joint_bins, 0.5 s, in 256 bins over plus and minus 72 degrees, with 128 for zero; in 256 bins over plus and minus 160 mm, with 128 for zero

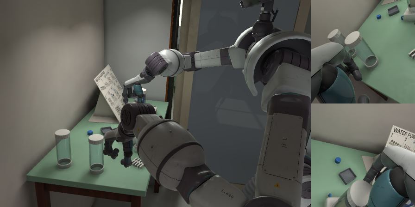R joints 85 50 -73 129 38 -102 95, 621 -167 202, 1 2 -100, 90 -44 0, 33, tips 21 22 153, 21 94 155, 9 56 79. L joints 36 60 -24 129 55 -67 15, 562 250 134, 0 0 -100, -85 53 0, 18, tips 24 -31 133, 25 -86 136, 9 -54 93. Torso joints 497. Base. Camera 315 1028 663, 15 -93 -34, -98 -18 6

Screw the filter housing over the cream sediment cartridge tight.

129 144 128 128 140 175 73 78 126 116 130 126 141 130 128 128 128 128 128 128 128 128 128 128 39 128 128 128 128 128 128 128 128 128 128 128 128 128
